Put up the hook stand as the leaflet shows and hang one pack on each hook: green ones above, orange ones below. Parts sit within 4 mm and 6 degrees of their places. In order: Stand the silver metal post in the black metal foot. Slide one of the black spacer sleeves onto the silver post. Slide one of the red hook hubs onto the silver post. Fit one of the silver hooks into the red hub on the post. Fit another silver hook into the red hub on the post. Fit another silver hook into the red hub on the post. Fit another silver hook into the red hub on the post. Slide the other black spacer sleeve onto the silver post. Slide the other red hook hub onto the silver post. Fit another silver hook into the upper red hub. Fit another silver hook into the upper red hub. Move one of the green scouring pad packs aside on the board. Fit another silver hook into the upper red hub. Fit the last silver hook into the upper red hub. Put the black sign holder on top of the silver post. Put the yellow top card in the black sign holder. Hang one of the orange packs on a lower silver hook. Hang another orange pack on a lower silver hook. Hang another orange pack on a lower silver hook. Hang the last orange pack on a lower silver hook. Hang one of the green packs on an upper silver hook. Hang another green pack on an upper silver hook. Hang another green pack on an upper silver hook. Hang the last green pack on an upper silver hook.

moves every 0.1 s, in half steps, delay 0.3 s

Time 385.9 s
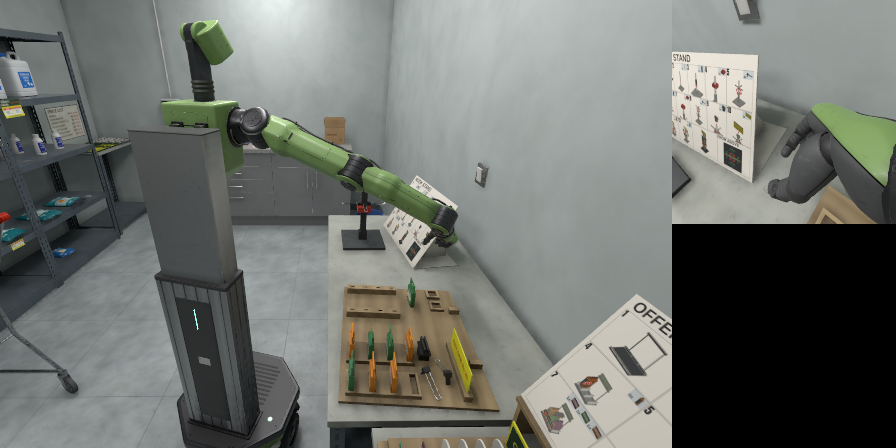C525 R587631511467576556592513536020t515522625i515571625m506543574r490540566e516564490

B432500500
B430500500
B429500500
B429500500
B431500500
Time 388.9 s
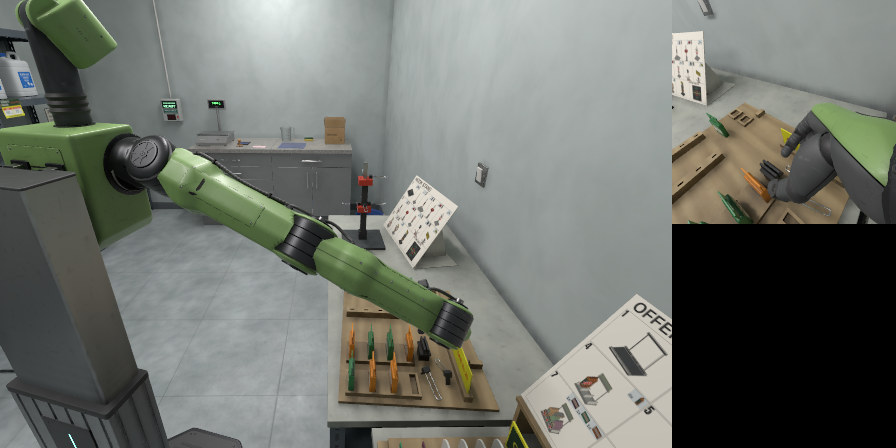C525 R560636409467576556592513536020t515522625i515571625m506543574r490540566e490569387

hold
hold
hold
hold
R504512493498502496500
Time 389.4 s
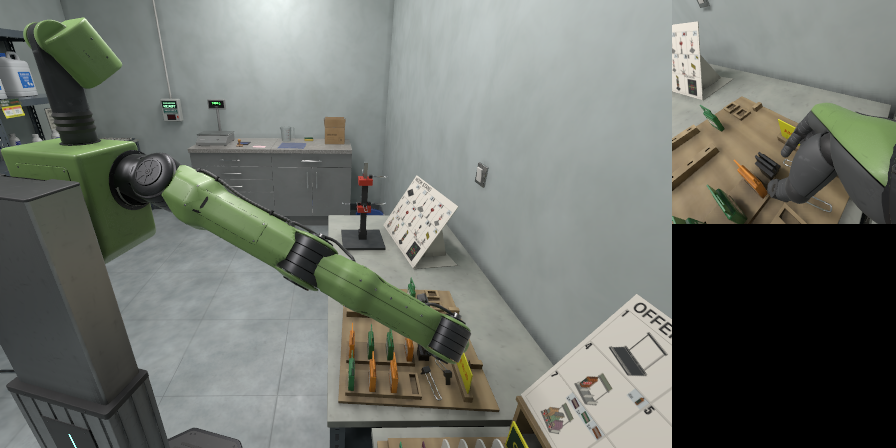C525 R561643409467576556592513536020t515522625i515571625m506543574r490540566e490576387

R506526484495506491500
R508540475490508487500
R509546471489510485500
R508540475490508487500
R504528483495506491500
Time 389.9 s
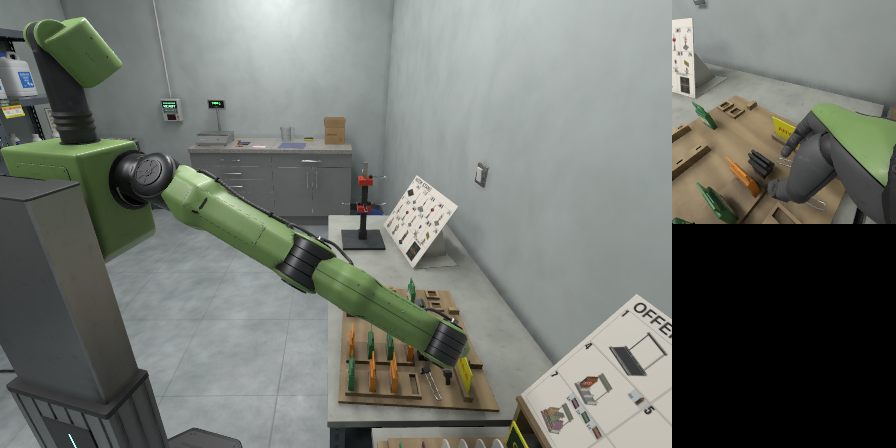C525 R561647406472579555594509534020t515522625i515571625m506543574r490540566e490577387

R502514491497504495500
hold
hold
hold
R501508508496498499500
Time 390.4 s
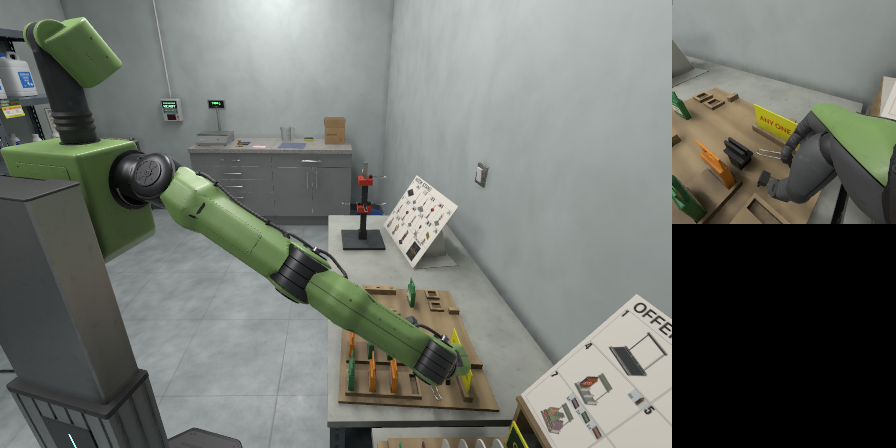C525 R563655401483584551596503528020t515522625i515571625m506543574r490540566e487581385

R500520516491498498500
R497530519493500496500
R495534519495502496500
R493534518495502496500
R493530515498504496500
R495522512
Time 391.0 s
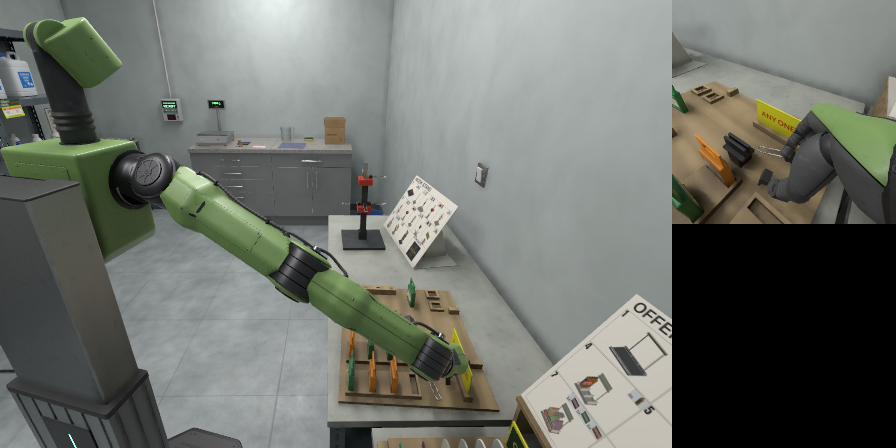C525 R563659404484587547596503528020t515522625i515571625m506543574r490540566e487581385

R497516510500502497500
R497514510497502497500
R498512509
R499506504
R499502502501500498500
